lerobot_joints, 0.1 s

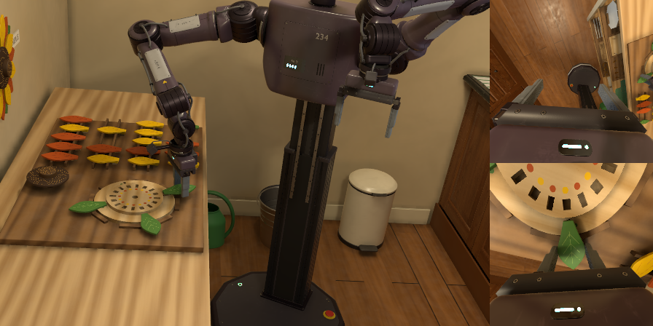R joints 59 64 -87 111 -71 -18 -5, 358 -267 50, -5 3 -100, -67 -75 1, 52. L joints -26 144 43 106 -77 44 144, 454 235 422, 0 0 -100, 0 -100 0, 110. Torso joints 860. Base. Camera 1788 412 980, -84 -29 -46, -37 92 10
{"right_j1.pos": 59.0, "right_j2.pos": 64.2, "right_j3.pos": -87.1, "right_j4.pos": 111.2, "right_j5.pos": -71.4, "right_j6.pos": -18.2, "right_j7.pos": -4.8, "right_grip.pos": 48, "left_j1.pos": -26.4, "left_j2.pos": 143.5, "left_j3.pos": 42.9, "left_j4.pos": 105.9, "left_j5.pos": -76.8, "left_j6.pos": 44.5, "left_j7.pos": 143.7, "left_grip.pos": 100, "t1.pos": 860.4, "forward.pos": 0.0, "left.pos": 0.0, "turn_left.pos": 0.0}

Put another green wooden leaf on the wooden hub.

{"right_j1.pos": 58.7, "right_j2.pos": 63.8, "right_j3.pos": -87.4, "right_j4.pos": 111.0, "right_j5.pos": -71.0, "right_j6.pos": -19.2, "right_j7.pos": -4.8, "right_grip.pos": 38, "left_j1.pos": -26.4, "left_j2.pos": 143.5, "left_j3.pos": 42.9, "left_j4.pos": 105.9, "left_j5.pos": -76.8, "left_j6.pos": 44.5, "left_j7.pos": 143.7, "left_grip.pos": 100, "t1.pos": 860.4, "forward.pos": -0.2, "left.pos": 0.0, "turn_left.pos": 0.0}
